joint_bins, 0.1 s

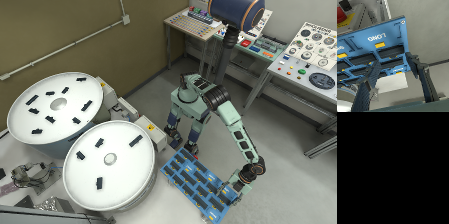R joints -57 54 21 78 -60 54 -73, 373 561 19, 50 1 -87, 0 100 1, 66. Torso joints 424. Base. Camera 657 446 1011, -40 -41 -82, -70 72 -3

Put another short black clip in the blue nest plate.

132 125 129 129 133 131 129 123 128 128 128 128
